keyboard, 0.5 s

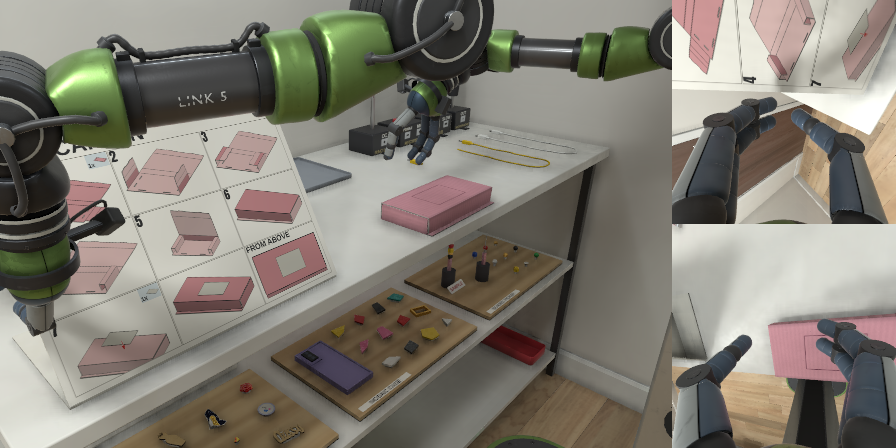R 133 305 1038, -35 94 0, 68 25 69, 72, tips 0 -45 145, 12 44 147, -12 44 147. L -323 283 477, -53 65 54, 47 76 -45, 16, tips 0 17 146, 12 -16 147, -12 -16 147. Base. Camera 429, 0 40 92, 100 0 0

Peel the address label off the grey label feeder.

R> x1 L> a13 r3 s6 i1 j1
